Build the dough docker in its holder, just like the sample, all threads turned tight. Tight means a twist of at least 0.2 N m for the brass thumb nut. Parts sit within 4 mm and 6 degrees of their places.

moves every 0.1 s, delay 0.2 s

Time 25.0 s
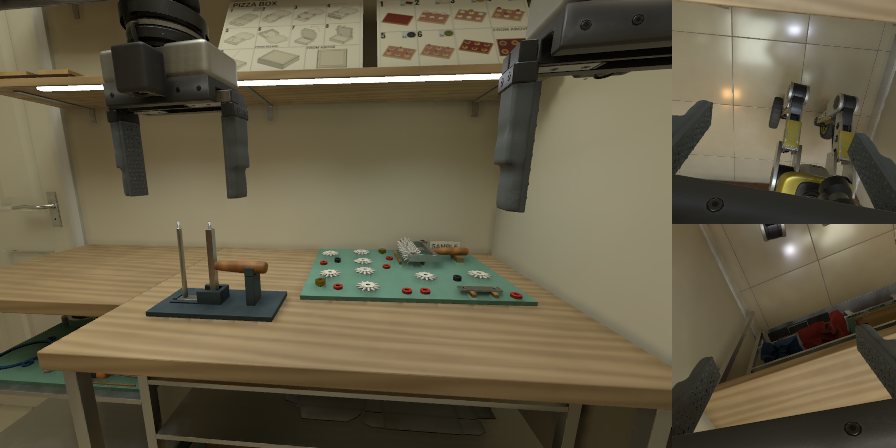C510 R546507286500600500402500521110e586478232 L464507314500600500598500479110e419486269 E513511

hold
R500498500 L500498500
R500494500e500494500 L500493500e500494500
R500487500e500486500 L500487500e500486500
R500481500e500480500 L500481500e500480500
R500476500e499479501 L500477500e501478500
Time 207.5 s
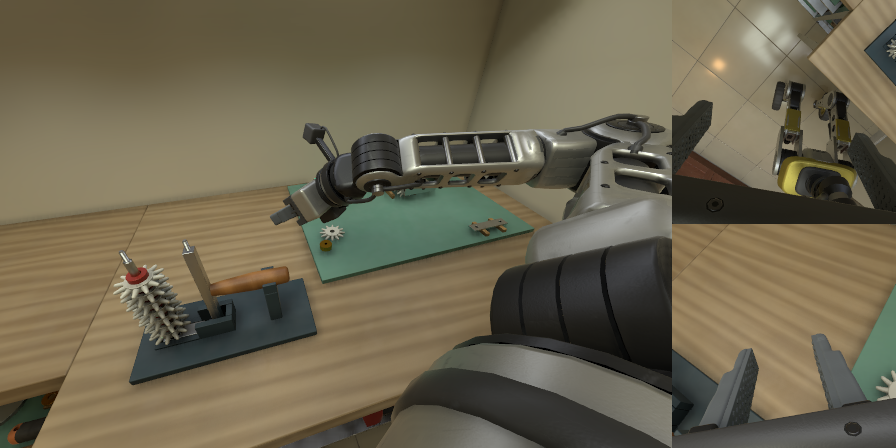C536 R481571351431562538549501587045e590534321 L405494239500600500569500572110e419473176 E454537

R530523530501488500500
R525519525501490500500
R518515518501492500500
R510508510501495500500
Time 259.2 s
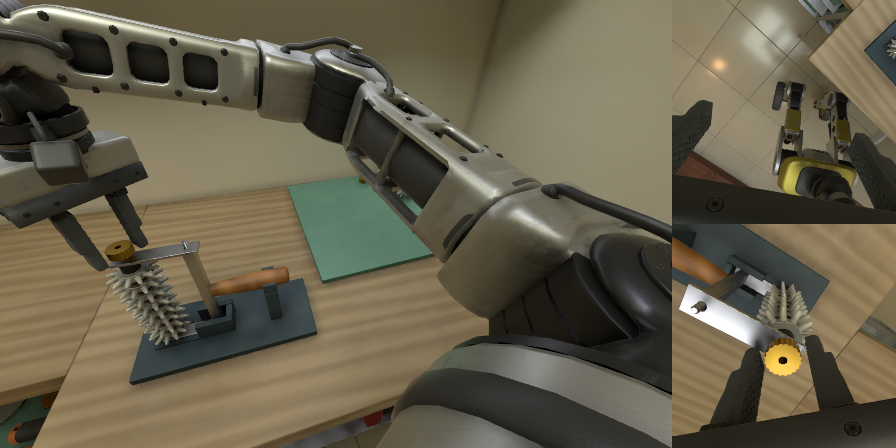C536 R438555305500600500458500409035e505516329 L405494239500600500569500572110e419473176 E454537

R500500500500499500500
hold
R500500500500500500487
hold
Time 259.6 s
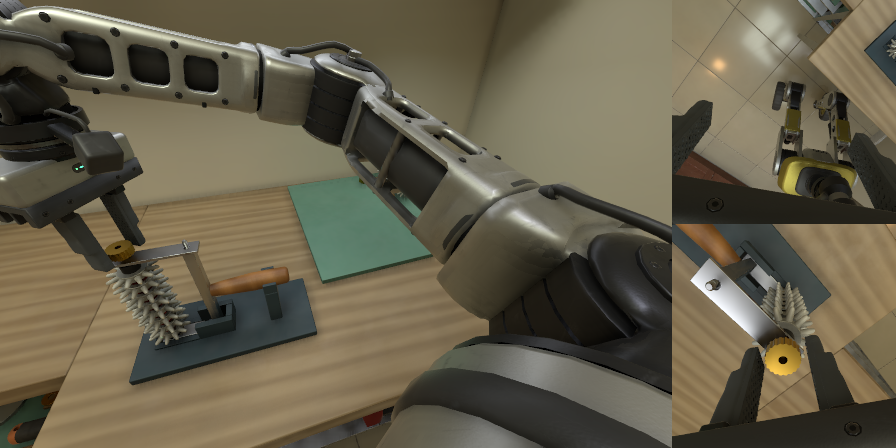C536 R438555305500600500478500403035e505517329 L405494239500600500569500572110e419473176 E454537

hold
hold
R500500500500503500495
R500500500500515500500
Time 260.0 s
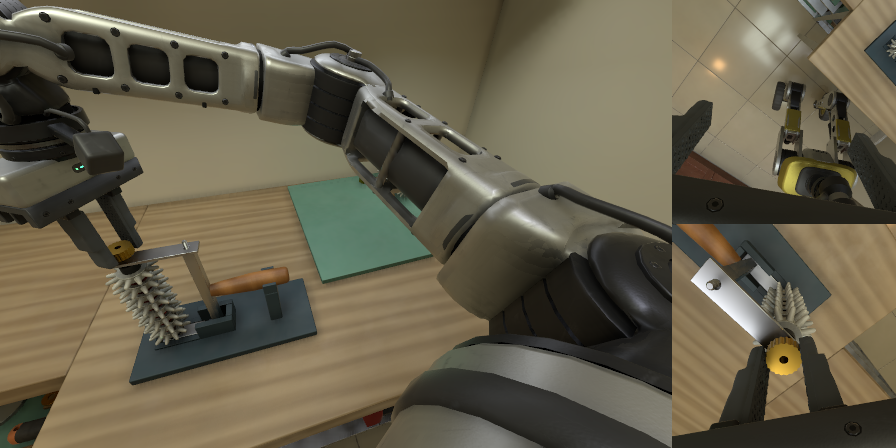C536 R438555305500600500478500402026e505517329 L405494239500600500569500572110e419473176 E454537

R500500500500531500500
R500500500500545500500
R500500500500553500500
R500500500500557500500e502492499
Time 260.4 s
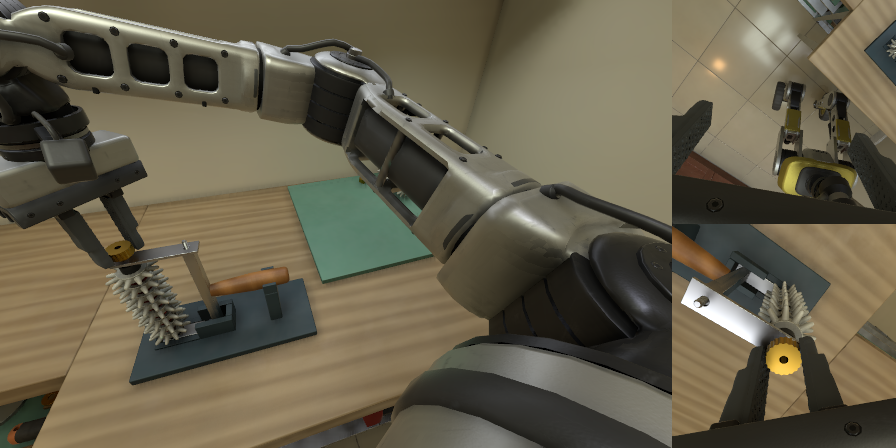C536 R438555305500600500449500414026e505516329 L405494239500600500569500572110e419473176 E454537

R500500500500559500500
R500500499500559500500
R500500499500559500500
R499500500500558500500
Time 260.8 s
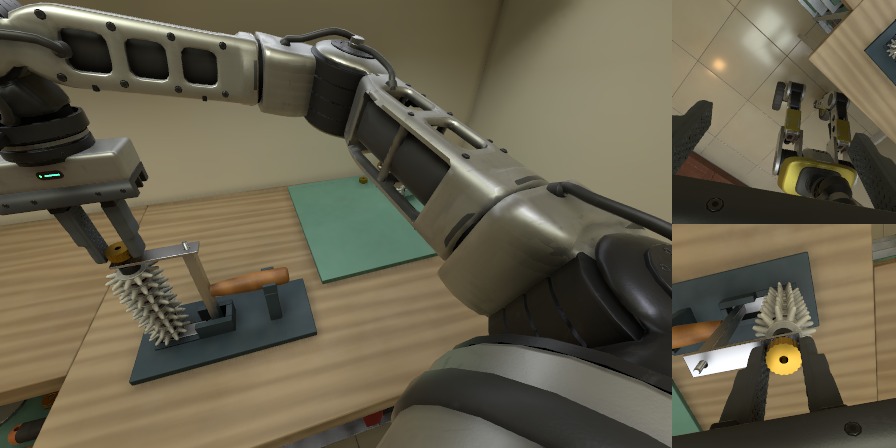C536 R439555305500600501402500480026e505514329 L405494239500600500569500572110e419473176 E454537

R499500500500558500500
R499500500500559500500e502491498
R500500499500559500500
R499500499500558500500
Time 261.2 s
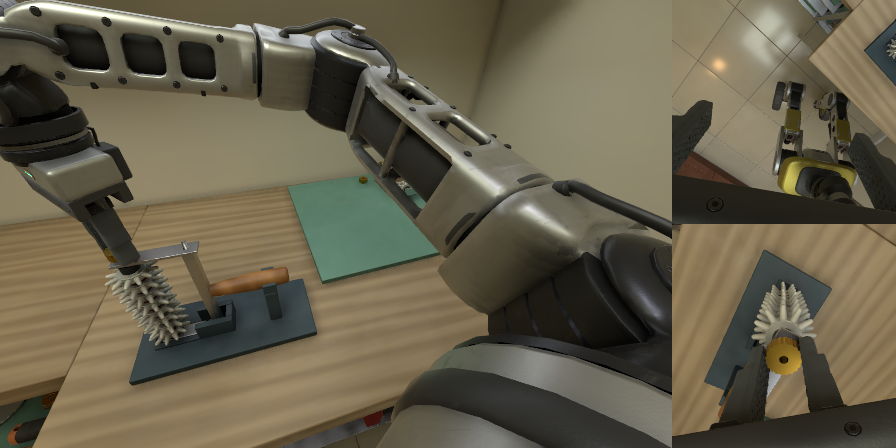C536 R438555305500600500421500561026e505512328 L405494239500600500569500572110e419473176 E454537

R499500500500558500500
R499501500500559500500
R500501500500559501500e503491498
R500501500500559500500
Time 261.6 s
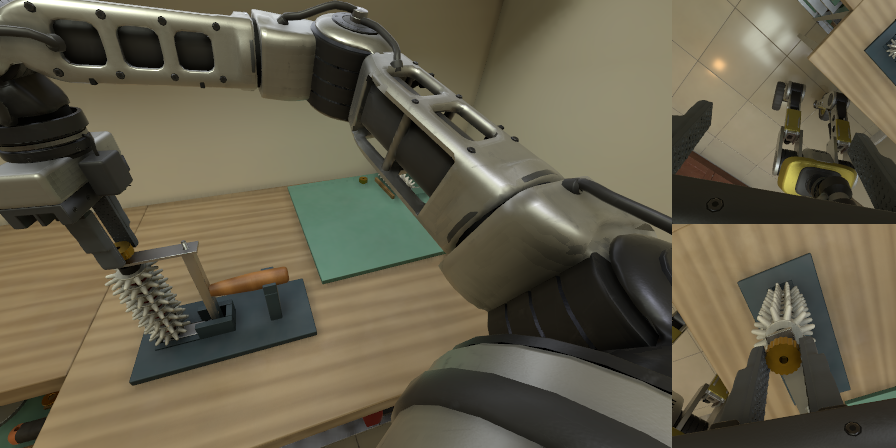C536 R438555305501600500494500600026e506508327 L405494239500600500569500572110e419473176 E454537

R499501500500558500500
R499500500500558500500
R499501500500559500500
R499501500500559500500e502488495
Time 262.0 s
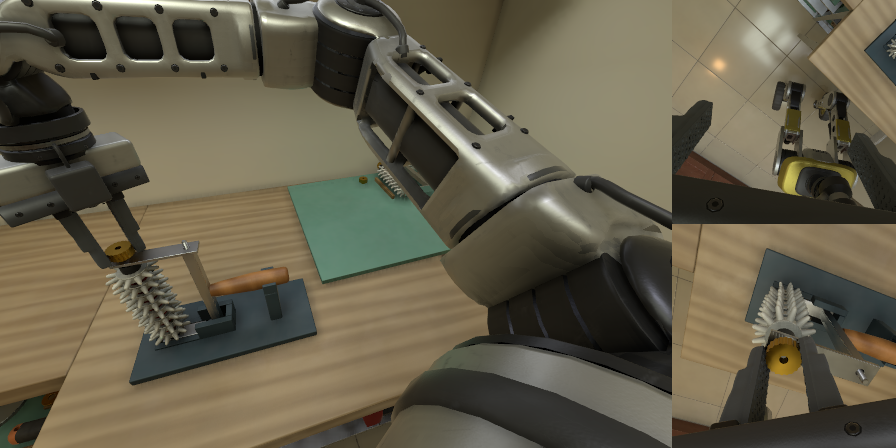C536 R439555305500600500571500570026e507505326 L405494239500600500569500572110e419473176 E454537

R499501500500558500500
R499501500500558500500
R499501500500557500500
R500500500500551500500
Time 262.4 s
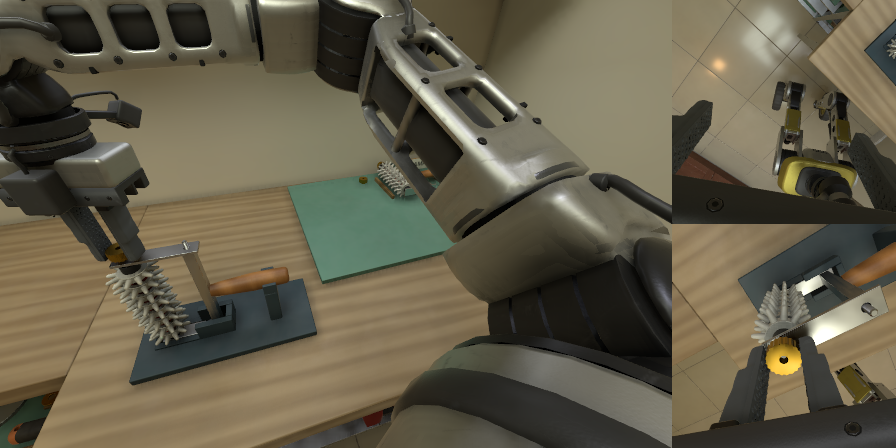C536 R438555305500600500600500492026e508500325 L405494239500600500569500572110e419473176 E454537

R500500500500540500500
R500500500500523500500
R500500500500509500500
hold
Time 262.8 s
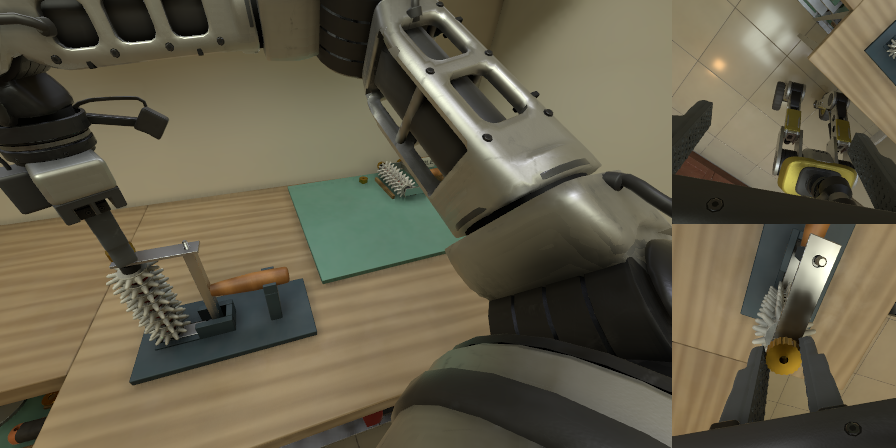C536 R438555305499600500573500432026e509496323 L405494239500600500569500572110e419473176 E454537

hold
R500500500500500500510
R500500500500500500509
hold
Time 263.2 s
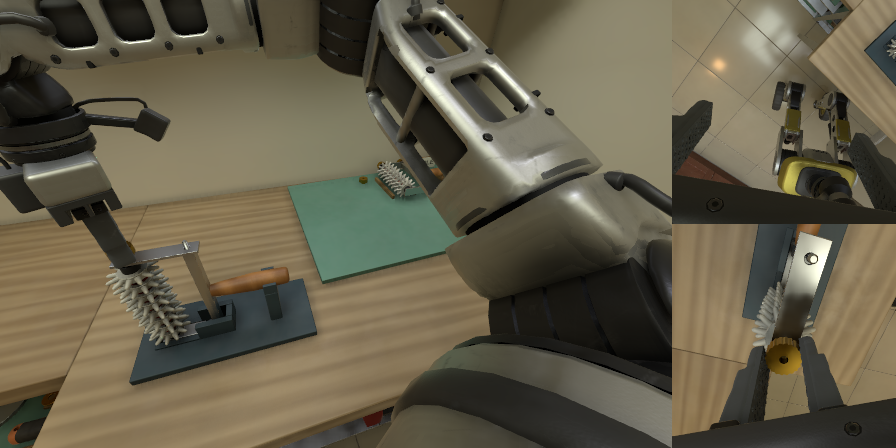C536 R438555305499600500571500429028e509496322 L405494239500600500569500572110e419473176 E454537

hold
R500500500500497499500
R500500500500484500500
R500500500500469500500
R500501500500455500500
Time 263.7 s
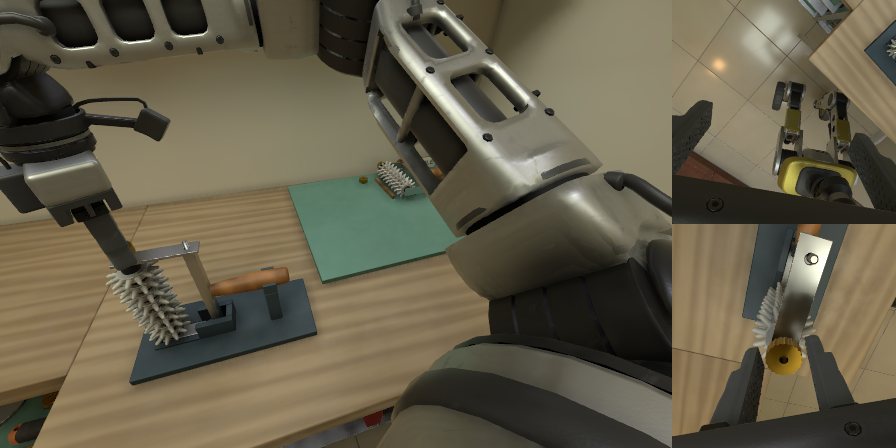C536 R438555305500600500572500430035e509496322 L405494239500600500569500572110e419473176 E454537

R500501500500446500500
R500500500500442500500
R500500500500442500500e499507503
R500500500500442500500
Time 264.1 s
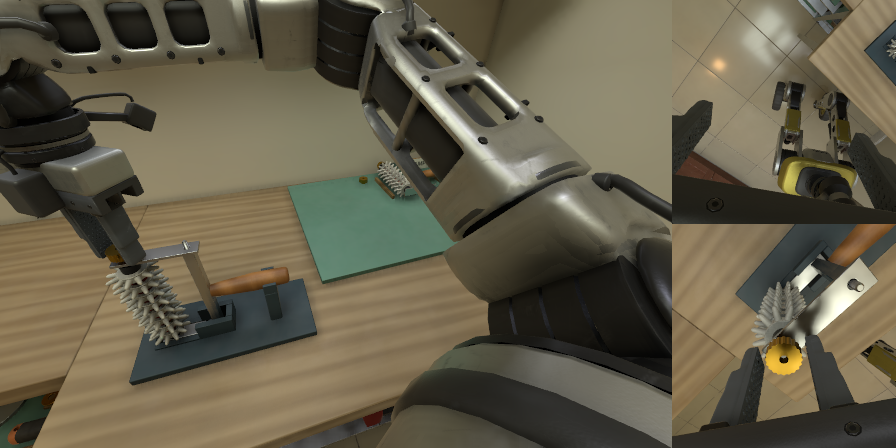C536 R438555305500600500599500483035e508500324 L405494239500600500569500572110e419473176 E454537

R500500500500441500500
R500500501500441500500
R500500501500442500500
R500500500500442501500
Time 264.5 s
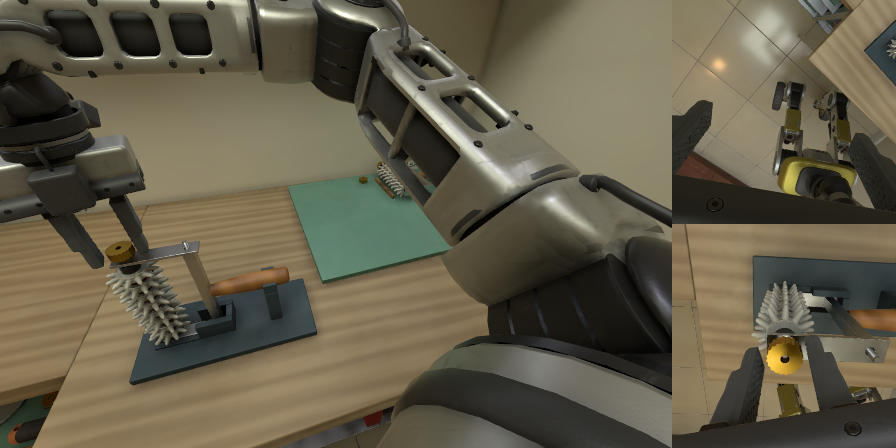C536 R438555305500600500577500564035e507504326 L405494239500600500569500572110e419473176 E454537

R500500499500441500500
R500501500500441500500
R500500500500441500500e498505501
R500500500500441500500
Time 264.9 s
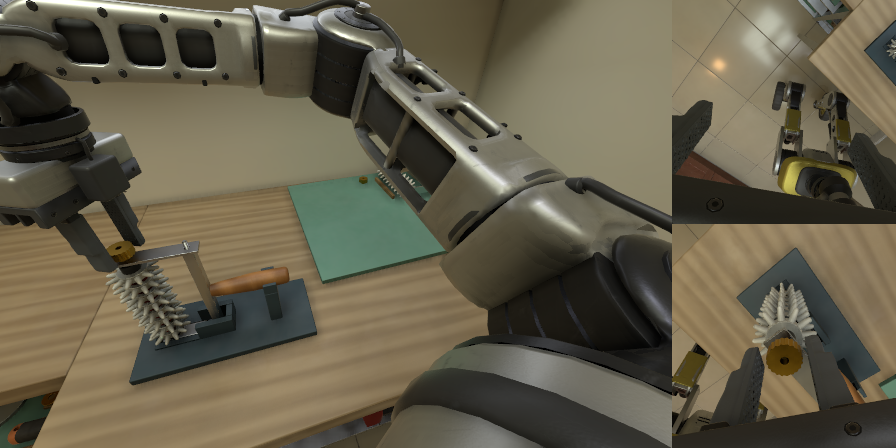C536 R439555305500600500502500600035e506508327 L405494239500600500569500572110e419473176 E454537

R500500500500442500500
R500500500500442500500
R500500500500441500500
R500500500500441500500
